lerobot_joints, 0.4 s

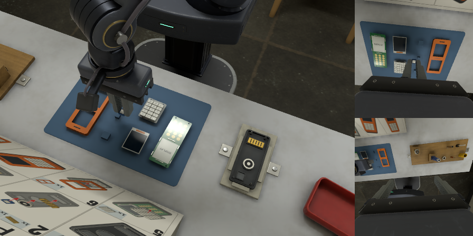R joints -29 14 -10 85 -16 88 21, 427 -164 1075, 0 0 -100, 0 -100 0, 110. L joints -21 38 -5 99 -21 51 32, 462 100 844, 0 1 -100, 2 -100 -1, 11. Torso joints 437. Camera 735 313 1386, -47 -18 -87, -40 91 3
{"right_j1.pos": -29.2, "right_j2.pos": 14.5, "right_j3.pos": -9.8, "right_j4.pos": 84.6, "right_j5.pos": -16.4, "right_j6.pos": 88.2, "right_j7.pos": 21.0, "right_grip.pos": 100, "left_j1.pos": -20.7, "left_j2.pos": 37.5, "left_j3.pos": -4.8, "left_j4.pos": 99.4, "left_j5.pos": -21.4, "left_j6.pos": 51.2, "left_j7.pos": 32.4, "left_grip.pos": 10, "t1.pos": 436.5}

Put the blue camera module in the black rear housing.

{"right_j1.pos": -29.1, "right_j2.pos": 14.5, "right_j3.pos": -9.8, "right_j4.pos": 84.6, "right_j5.pos": -16.4, "right_j6.pos": 88.2, "right_j7.pos": 21.0, "right_grip.pos": 100, "left_j1.pos": -11.1, "left_j2.pos": 31.7, "left_j3.pos": -6.2, "left_j4.pos": 100.0, "left_j5.pos": -21.5, "left_j6.pos": 52.6, "left_j7.pos": 20.5, "left_grip.pos": 8, "t1.pos": 436.5}
